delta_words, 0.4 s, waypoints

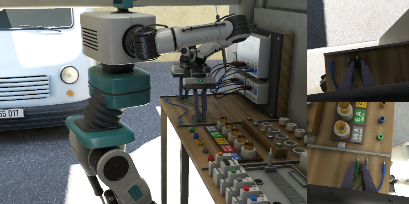R 191 520 1482, 3 96 -28, -99 0 -13, 18. L 145 521 1810, -4 96 27, 99 0 15, 18. Base. Camera 540, 0 29 96, 100 1 0

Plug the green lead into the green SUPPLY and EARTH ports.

R down 6 away 2 tipaway 0 L down 6 cw 1 B500500500
